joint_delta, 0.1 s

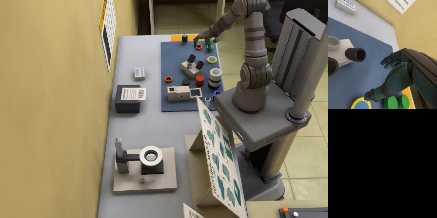R joints 106 27 0 114 67 30 -103, 31 -434 99, 4 3 -100, 50 -87 -1, 67, tips 12 -1 105, 18 79 106, 3 79 106. Torso joints 573. Base. Camera 792 702 1225, -27 -59 -76, -89 45 -3

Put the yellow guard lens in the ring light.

R573517517541614467349501t500501500i500500500m500500500 B500500500
